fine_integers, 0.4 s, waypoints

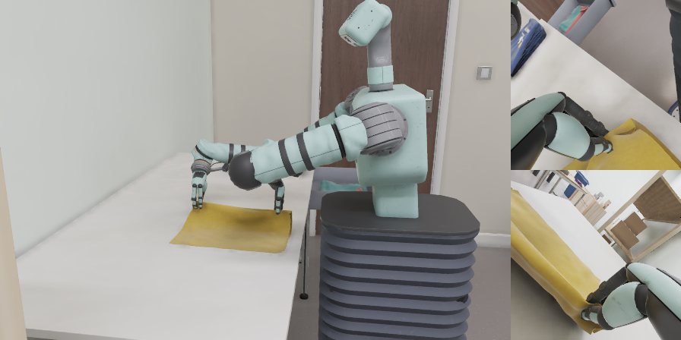R 575 -101 860, -1 23 -97, 1 97 23, 0, tips 12 33 105, 18 39 105, 3 38 105. L 317 -97 861, -1 23 -97, 2 97 23, 0, tips 13 -30 105, 18 -41 105, 4 -41 106. Base. Camera 157 1303 1359, 16 -95 -25, -99 -16 0
57532,-10094,86046,-162,-31115,-3651,0,1233,3263,10453,1825,3928,10457,334,3800,10467,31658,-9653,86089,-234,-31072,-3642,0,1298,-2964,10517,1847,-4127,10526,391,-4091,10559,0,0,0

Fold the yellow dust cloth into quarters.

57533,-13284,82897,-153,-31114,-3980,0,1927,7312,7836,1295,1273,8673,519,2440,9571,31696,-12831,83015,-218,-31124,-4022,0,1951,-7202,7837,1288,-1287,8610,440,-2634,9646,-4,-22,-4
